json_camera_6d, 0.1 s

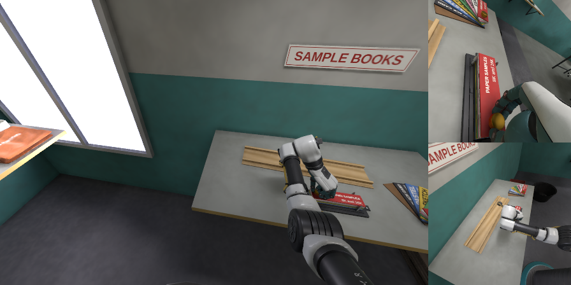R 424 200 692, 1 77 64, 74 43 -52, 18, tips 14 30 124, 24 64 125, 5 63 125, -10 43 56, -22 42 51. Base. Camera 662, 0 -76 -64
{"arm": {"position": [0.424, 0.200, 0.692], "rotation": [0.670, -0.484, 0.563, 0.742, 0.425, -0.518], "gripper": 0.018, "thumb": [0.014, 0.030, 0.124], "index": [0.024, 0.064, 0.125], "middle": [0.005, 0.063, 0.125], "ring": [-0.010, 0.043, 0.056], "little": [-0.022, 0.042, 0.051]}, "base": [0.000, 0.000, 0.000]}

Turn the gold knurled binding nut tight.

{"arm": {"position": [0.425, 0.202, 0.692], "rotation": [0.545, -0.544, 0.637, 0.838, 0.345, -0.423], "gripper": 0.005, "thumb": [0.015, 0.036, 0.122], "index": [0.023, 0.062, 0.124], "middle": [0.005, 0.061, 0.124], "ring": [-0.010, 0.043, 0.056], "little": [-0.022, 0.042, 0.051]}, "base": [0.000, 0.000, 0.000]}
